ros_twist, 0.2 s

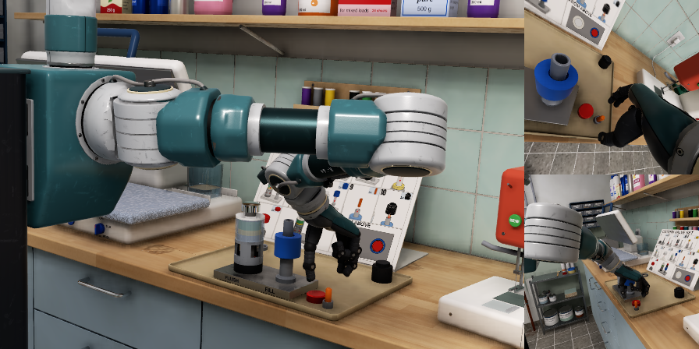R 458 -218 77, 1 0 -100, 95 -30 1, 62, tips 15 8 124, 24 85 126, 6 85 125, -10 41 64, -21 39 58. Base. Camera -618 -881 469, 78 60 -17, 61 -79 4

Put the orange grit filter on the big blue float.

twist: {linear: {x: -0.003, y: -0.006, z: -0.003}, angular: {x: 0.00, y: 0.00, z: 0.00}}
gripper: {position: 0.063}
thumb: {thumb_x: 0.000, thumb_y: 0.000, thumb_z: 0.000}
index: {index_x: 0.000, index_y: 0.000, index_z: 0.000}
middle: {middle_x: 0.000, middle_y: 0.000, middle_z: 0.000}
ring: {ring_x: 0.000, ring_y: 0.000, ring_z: 0.000}
little: {little_x: -0.004, little_y: -0.001, little_z: 0.006}
cmd_vel: {linear: {x: 0.000, y: 0.000}, angular: {z: 0.00}}
